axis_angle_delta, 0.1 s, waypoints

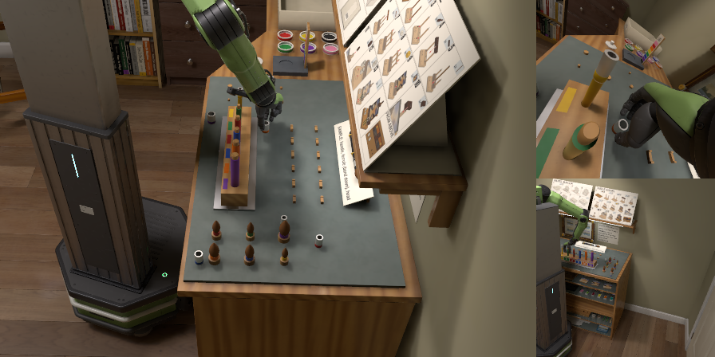R 148 -467 868, 0 0 -100, 100 -6 0, 34, tips 15 22 124, 24 71 126, 6 71 125, -10 40 66. Base. Camera -1166 -861 1972, 69 20 -70, 31 -95 4

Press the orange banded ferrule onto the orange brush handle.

position: 0.0 0.1 -0.7; rotation: -0.04 0.11 -0.99 1.5; gripper: 2.9; thumb: 0.0 0.6 0.0; index: -0.1 -0.3 -0.1; middle: 0.0 -0.2 0.0; ring: 0.0 0.0 -0.1
base: 0.0 0.0 0.0
